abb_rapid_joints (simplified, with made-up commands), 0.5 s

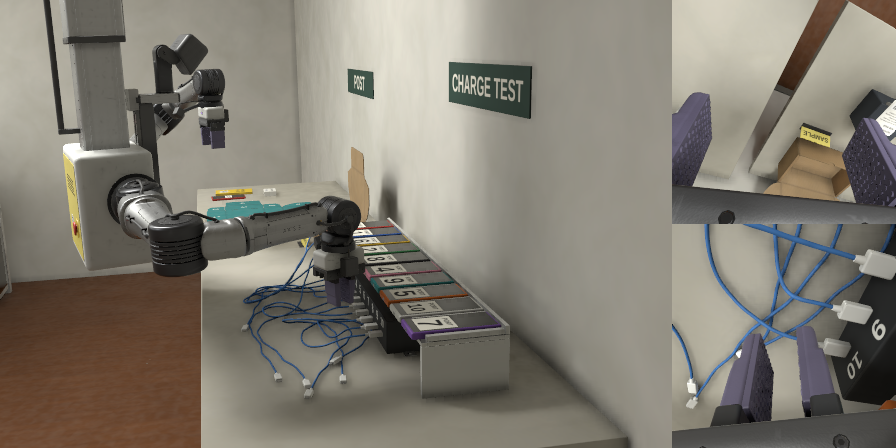R joints 96 95 -94 103 90 -93 88, 362 -596 105, 0 0 -100, 99 17 0, 21. L joints 122 51 -79 124 128 -106 81, 330 207 347, 0 0 -100, 0 100 0, 94. Torso joints 259. Base. Camera -247 -1973 613, 39 89 -23, 91 -41 -3
T_ROB_R: MoveAbsJ [96.3,95.5,-93.9,103.4,89.9,-92.6,88.1], v10, fine, tool0;
T_ROB_R: g_MoveTo 20.7;
T_ROB_L: MoveAbsJ [122.3,51.0,-79.3,124.0,128.3,-106.2,80.7], v10, fine, tool0;
T_ROB_L: g_MoveTo 94.0;
Set_torso [258.9];
Set_base [0.0,0.0,0.0];

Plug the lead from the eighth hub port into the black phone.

T_ROB_R: MoveAbsJ [100.3,100.3,-99.2,89.9,88.0,-91.1,91.0], v300, fine, tool0;
